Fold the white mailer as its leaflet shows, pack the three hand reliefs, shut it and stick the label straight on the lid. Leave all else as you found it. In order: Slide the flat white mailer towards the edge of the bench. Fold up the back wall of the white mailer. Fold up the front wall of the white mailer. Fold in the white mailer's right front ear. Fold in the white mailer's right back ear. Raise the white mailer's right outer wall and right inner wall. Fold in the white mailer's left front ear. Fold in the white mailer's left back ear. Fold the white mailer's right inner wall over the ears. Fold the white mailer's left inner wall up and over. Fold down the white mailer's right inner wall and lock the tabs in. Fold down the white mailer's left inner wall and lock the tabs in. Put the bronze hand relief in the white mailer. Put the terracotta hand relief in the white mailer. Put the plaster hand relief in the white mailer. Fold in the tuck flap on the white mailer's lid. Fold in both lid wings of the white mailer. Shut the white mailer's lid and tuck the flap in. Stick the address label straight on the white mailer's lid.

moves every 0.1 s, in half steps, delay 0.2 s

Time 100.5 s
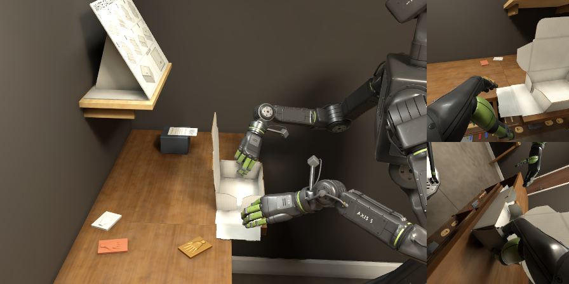C525 R531691601456590502496500400005t515535624i523556625m507555625r490543555l478541551e621654641 L543678510488584552599511505096t515512623i521397625m504393625r488393622l472395602e627645431

L517524466472534496500e499480484
L519520465475538497500e499478484
L519514465477540499500e499478484
L519510465480540500500e499476484
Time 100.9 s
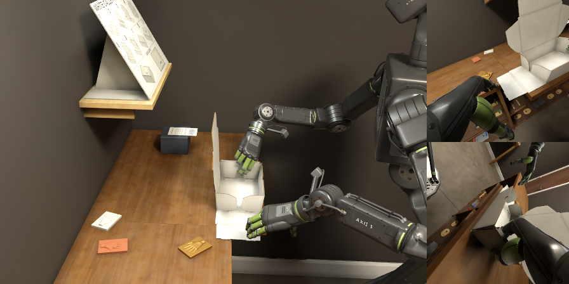C525 R531690601456590502496500400005t515535624i523556625m507555625r490543555l478541551e621654641 L547684501502594535597506477096t515512623i521397625m504393625r488393622l472395602e627641428

L516504468482542502500e497476484
L514498470487542505500e495474485
Rt501511497m499493497 L511494473490542508500e497476486
L509490476492540510500e495476487
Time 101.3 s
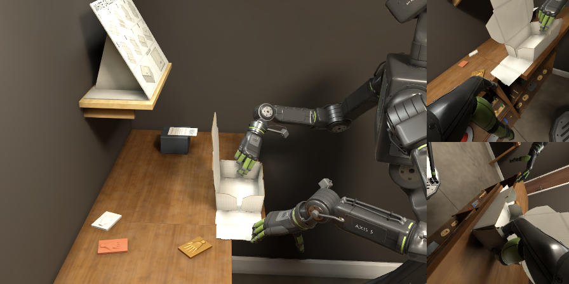C525 R531690601456590502496500400005t515535624i523556625m507555625r490543555l478541551e621654641 L551686493509597521585503448096t515512623i521397625m504393625r488393622l472395602e626635424

L506486478494538509500e496480489
L502484481496536511500
L501480485499534513500
L499480488501532514500
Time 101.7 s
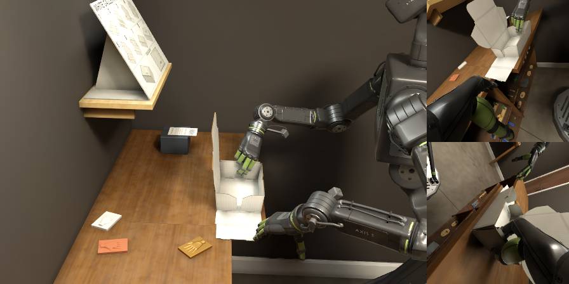C525 R531690601456590502496500400005t515536624i523556625m506555625r490543555l478541551e621654641 L551684488507599514566506425096t515512623i521397625m504393625r488393622l472395602e625630422

L498480490501528514500e494484491
L496480491501524514500e494482491
L497480495502520512500e495488495
L497482497502516510500e497488495
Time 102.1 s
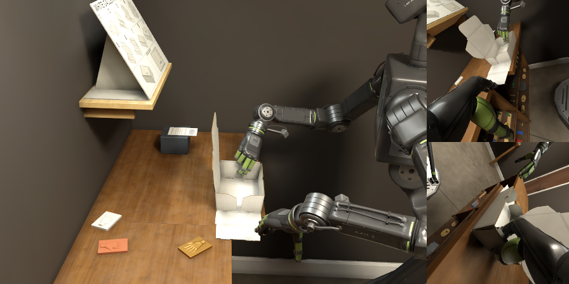C525 R531691601456590502496500400005t515536624i523556625m506555625r490543555l478541551e621654641 L550680485499599514547513413096t515512623i521396625m504393625r488393622l472395602e624627420

L497488497502512510500e497490497
L498490498502508508500e498494498
L500492500501506504500
hold
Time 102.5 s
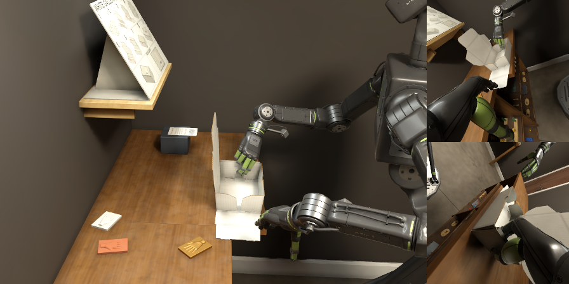C525 R531690601456590502496500400005t515536624i523556625m506555625r490543555l478541551e621654641 L549677484494599516538517409096t515512623i521396625m504393625r488393622l472395602e624625419

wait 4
L505496503
L505496505
Rt499511496i500498499m499493496 L503498503
hold
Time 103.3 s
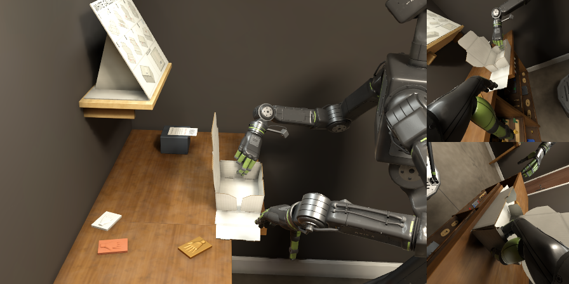C525 R531690601456590502496500400005t515536624i523556625m506555625r490543555l478541551e621654641 L549677485494598516536517408096t515512623i521396625m504393625r488393622l472395602e624625419

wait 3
Lr500501500
Li501498499r500516501l500505503
Li502498499m501500500r500546492l502529507
Li503498499m502500500r502562464l506558492
